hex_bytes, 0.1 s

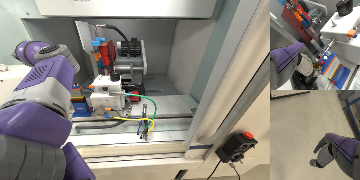R 329 816 -272, -32 88 -35, 90 39 16, 13, tips 14 27 125, 15 67 125, 6 43 74, -10 40 66. L -460 274 542, 0 100 0, -39 0 -92, 12, tips 17 -28 125, 15 -64 126, 7 -45 63, -10 -43 56. Base. Head 37 31. Camera 1455, 0 52 85, 100 0 0

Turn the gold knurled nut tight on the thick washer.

800800800800800800DDD80080080080080080080080080080080080080080080080E7F4823FFF800800800800800800800800800800800800800800800800800
